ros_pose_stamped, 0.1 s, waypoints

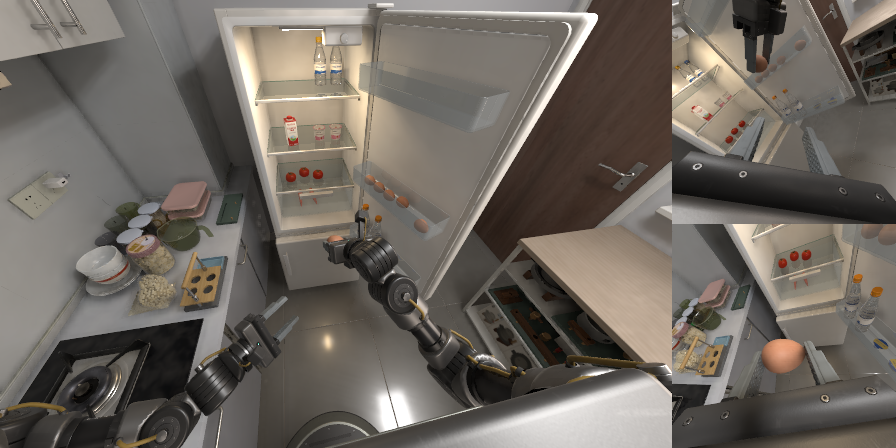R 552 -98 482, 78 23 -58, 18 -97 -14, 55. L 414 59 401, 68 -72 -15, -53 -33 -78, 54. Base. Camera 131 -16 975, 70 -14 -70, -19 -98 0
right_pose: {position: {x: 0.5516, y: -0.0985, z: 0.4818}, orientation: {x: -0.889, y: -0.048, z: -0.444, w: 0.103}}
right_gripper: {position: 0.0546}
left_pose: {position: {x: 0.4144, y: 0.0586, z: 0.4007}, orientation: {x: -0.492, y: 0.577, z: -0.651, w: 0.032}}
left_gripper: {position: 0.0538}
base: {forward: 0.0000, left: 0.0000, turn_left: 0.000}

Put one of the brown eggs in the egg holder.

right_pose: {position: {x: 0.4924, y: -0.0361, z: 0.4418}, orientation: {x: -0.874, y: -0.177, z: -0.434, w: 0.126}}
right_gripper: {position: 0.0524}
left_pose: {position: {x: 0.4143, y: 0.0584, z: 0.4008}, orientation: {x: -0.492, y: 0.577, z: -0.652, w: 0.032}}
base: {forward: -0.0001, left: 0.0000, turn_left: 0.000}
